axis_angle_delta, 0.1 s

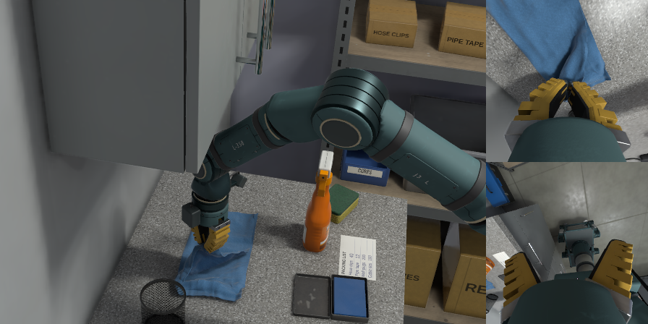R 459 75 248, 0 0 -100, 0 -100 0, 87. L 111 734 88, 0 0 -100, -52 -86 0, 0. Camera -905 384 1058, 78 22 -59, 31 -95 5

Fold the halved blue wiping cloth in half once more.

right position: 0.0 0.0 0.0
left position: -1.1 -1.4 -0.1; rotation: -0.05 0.02 -1.00 9.5; gripper: 0.0
